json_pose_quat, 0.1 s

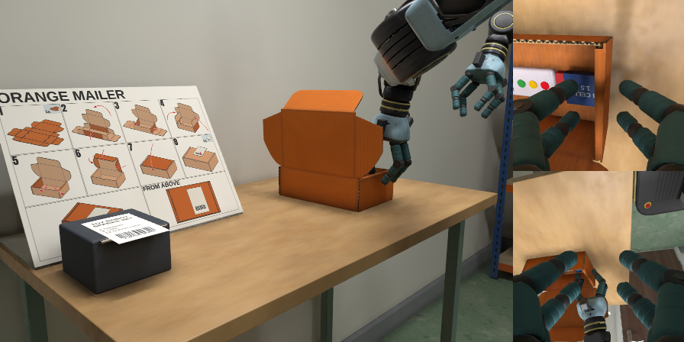R 408 -320 985, 9 49 -87, -98 19 0, 39, tips 19 -27 131, 19 28 132, -19 27 131, -19 -27 131. L 496 -58 852, 19 4 -98, -98 -2 -19, 38, tips 19 27 131, 19 -27 131, -19 -28 131, -19 28 131. Base. Camera -28 841 1057, 70 -69 -19, -70 -71 -1
{"right": {"position": [0.408, -0.320, 0.985], "rotation": [0.199, -0.615, 0.745, 0.166], "gripper": 0.039, "thumb": [0.019, -0.027, 0.131], "index": [0.019, 0.028, 0.132], "middle": [-0.019, 0.027, 0.131], "ring": [-0.019, -0.027, 0.131]}, "left": {"position": [0.496, -0.058, 0.852], "rotation": [0.080, -0.711, 0.696, -0.054], "gripper": 0.038, "thumb": [0.019, 0.027, 0.131], "index": [0.019, -0.027, 0.131], "middle": [-0.019, -0.028, 0.131], "ring": [-0.019, 0.028, 0.131]}, "base": [0.000, 0.000, 0.000]}

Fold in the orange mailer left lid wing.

{"right": {"rotation": [0.199, -0.615, 0.745, 0.167], "middle": [-0.019, 0.028, 0.132]}, "left": {"position": [0.496, -0.057, 0.836], "rotation": [0.081, -0.711, 0.696, -0.056], "ring": [-0.019, 0.027, 0.132]}}
